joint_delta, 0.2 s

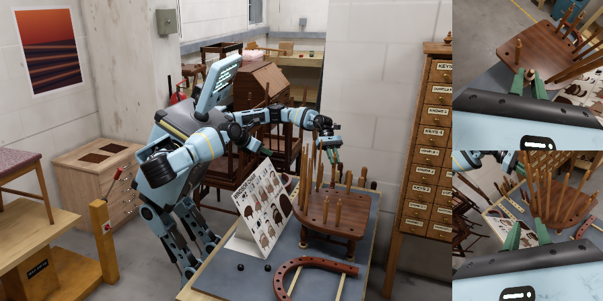R joints 148 58 -94 126 -80 46 21, 467 -110 1185, 48 66 -57, 81 -59 -1, 30. L joints 123 40 -91 72 -63 49 -31, 702 173 1061, 43 -63 -65, -82 -57 0, 16. Torso joints 407. Base. Camera 890 -1379 1755, -40 83 -39, 91 42 -2

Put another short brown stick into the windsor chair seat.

R527430485515442481613500 L478433520417523521441484 B500500500
